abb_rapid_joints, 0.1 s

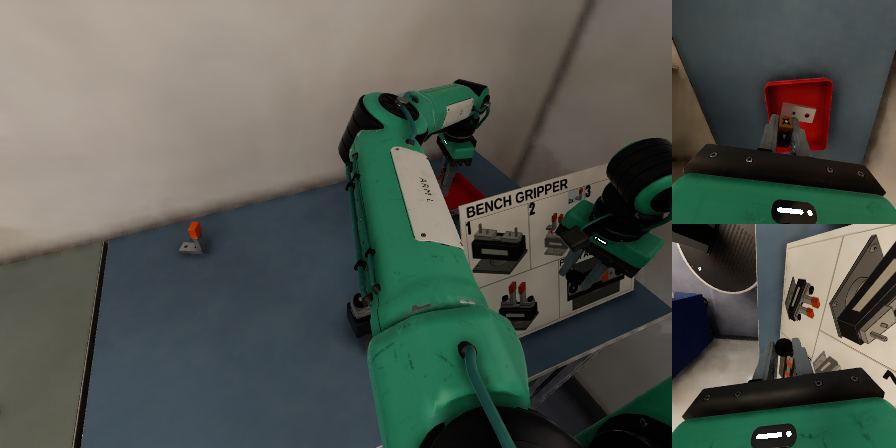R joints 109 16 -107 116 -81 75 -38, 444 1 186, 5 -5 -100, 71 70 0, 24. L joints 94 16 -112 49 -73 76 -45, 788 172 114, 1 0 -100, 97 26 0, 16. Torso joints 673. Base. Camera 40 334 648, 71 12 -70, 15 -99 -2
T_ROB_R: MoveAbsJ [109.3,16.1,-107.1,116.1,-80.9,75.2,-38.4], vmax, fine, tool0;
T_ROB_R: g_MoveTo 24.3;
T_ROB_L: MoveAbsJ [94.2,15.6,-112.5,49.0,-72.8,76.4,-44.5], vmax, fine, tool0;
T_ROB_L: g_MoveTo 16.4;
Set_torso [672.6];
Set_base [0.0,0.0,0.0];

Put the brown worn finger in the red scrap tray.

T_ROB_R: g_MoveTo 0.2;
T_ROB_L: MoveAbsJ [92.2,15.1,-112.6,47.9,-73.5,74.8,-44.9], vmax, fine, tool0;
T_ROB_L: g_MoveTo 0.0;
